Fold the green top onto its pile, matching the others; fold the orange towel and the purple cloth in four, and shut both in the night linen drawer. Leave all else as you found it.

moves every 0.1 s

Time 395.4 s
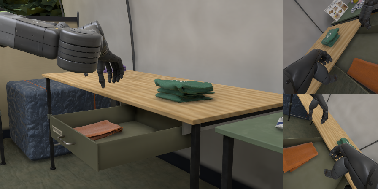C510 R469541552506599515538484591050t515514624i521579625m504580625r487580621l472582609e463507445 L446538611517599503402517488050t515486624i521421625m504420626r487420621l473418609e348484650

R508495502501509499500 L492495505500492499500
R503497501
L499500500
hold
hold
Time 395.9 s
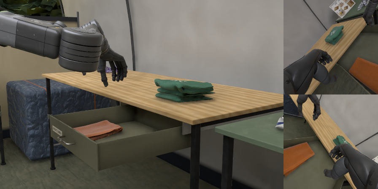C510 R471540553508599515545483588050t515514624i521579625m504580625r487580621l472582609e463506446 L444537613517598504403518481050t515486624i521421625m504420626r487420621l473418609e347484650

R499496499 L499496499e498504501
R499489499e496501501 L499489499e497511499
R499480500e493499502 L498481500e495512497
R498474500501500499500e492493503 L498474500e495507495
R498471500e493490503 L498471500e497504494
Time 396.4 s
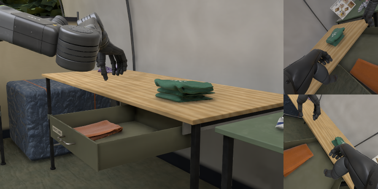C510 R471532553508598516545482588050t515514624i521579625m504580625r487580621l472582609e461505446 L444530613517598504403518481050t515486624i521421625m504420626r487420621l473418609e345487649

R499474499500500500500e494489504 L499473499e498500494
R500477500e494488504 L500477500e499498494
R500480500e494487503 L500481500e499497494
R499479500e494487503 L500479500e499497493
R499480500e494489503 L499480500e499499492
